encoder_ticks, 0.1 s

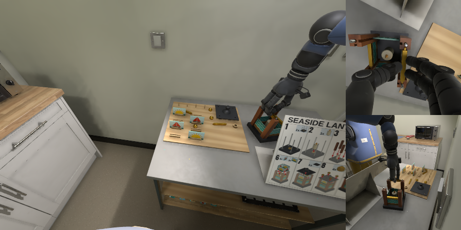R joints 124 41 -124 104 -71 23 32, 766 -277 174, 0 6 -100, -46 89 5, 4, tips 0 -13 176, 15 13 177, -15 13 178. Torso joints 589. Base. Camera 136 21 611, 70 24 -68, 32 -95 -1
3457,2517,640,3232,1235,2311,2412,4,0,-13,176,15,13,177,-15,13,178,589,0,0,2048

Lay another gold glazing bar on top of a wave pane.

3454,2510,639,3224,1230,2317,2408,0,0,4,168,15,0,172,-15,-2,172,589,0,0,2048
